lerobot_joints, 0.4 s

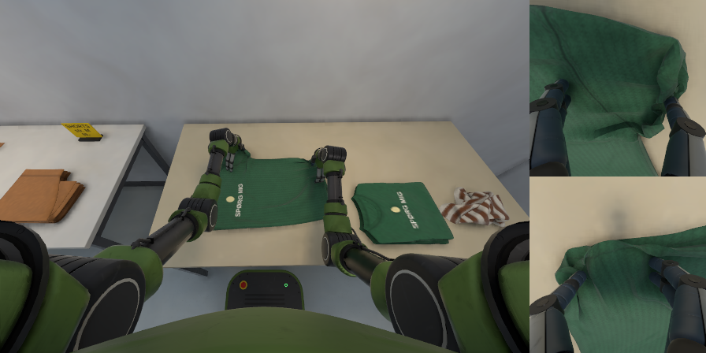R joints 5 15 87 8 -63 167, 630 -259 819, 1 0 -100, -99 -10 -1, 88, tips 0 -54 146, 12 51 147, -12 52 147. L joints -4 32 62 18 -57 152, 717 150 817, 0 0 -100, 89 -46 0, 126, tips 0 75 145, 12 -75 147, -12 -74 147. Torso joints 614. Base. Head 0 57. Camera 102 0 1606, 54 0 -84, 0 -100 0
{"right_j1.pos": 5.5, "right_j2.pos": 15.5, "right_j3.pos": 87.2, "right_j4.pos": 8.3, "right_j5.pos": -62.9, "right_j6.pos": 167.4, "right_grip.pos": 70, "right_thumb_x.pos": 0.0, "right_thumb_y.pos": -54.0, "right_thumb_z.pos": 145.9, "right_index_x.pos": 11.5, "right_index_y.pos": 50.8, "right_index_z.pos": 147.4, "right_middle_x.pos": -11.5, "right_middle_y.pos": 52.4, "right_middle_z.pos": 147.4, "left_j1.pos": -3.8, "left_j2.pos": 31.9, "left_j3.pos": 61.7, "left_j4.pos": 17.7, "left_j5.pos": -57.2, "left_j6.pos": 151.9, "left_grip.pos": 100, "left_thumb_x.pos": 0.0, "left_thumb_y.pos": 75.5, "left_thumb_z.pos": 144.9, "left_index_x.pos": 11.5, "left_index_y.pos": -74.7, "left_index_z.pos": 146.7, "left_middle_x.pos": -11.5, "left_middle_y.pos": -74.4, "left_middle_z.pos": 146.5, "t1.pos": 613.9, "forward.pos": 0.0, "left.pos": 0.0, "turn_left.pos": 0.0, "pan.pos": 0.1, "tilt.pos": 57.4}

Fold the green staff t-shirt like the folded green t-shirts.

{"right_j1.pos": 5.4, "right_j2.pos": 16.0, "right_j3.pos": 89.3, "right_j4.pos": 7.9, "right_j5.pos": -65.9, "right_j6.pos": 167.8, "right_grip.pos": 71, "right_thumb_x.pos": 0.0, "right_thumb_y.pos": -55.0, "right_thumb_z.pos": 145.7, "right_index_x.pos": 11.5, "right_index_y.pos": 50.9, "right_index_z.pos": 147.0, "right_middle_x.pos": -11.5, "right_middle_y.pos": 51.6, "right_middle_z.pos": 148.0, "left_j1.pos": -3.8, "left_j2.pos": 31.7, "left_j3.pos": 64.8, "left_j4.pos": 17.1, "left_j5.pos": -60.1, "left_j6.pos": 152.9, "left_grip.pos": 100, "left_thumb_x.pos": 0.0, "left_thumb_y.pos": 72.6, "left_thumb_z.pos": 145.9, "left_index_x.pos": 11.5, "left_index_y.pos": -72.7, "left_index_z.pos": 146.8, "left_middle_x.pos": -11.5, "left_middle_y.pos": -72.5, "left_middle_z.pos": 147.2, "t1.pos": 613.6, "forward.pos": 0.0, "left.pos": 0.0, "turn_left.pos": 0.0, "pan.pos": -0.1, "tilt.pos": 57.5}
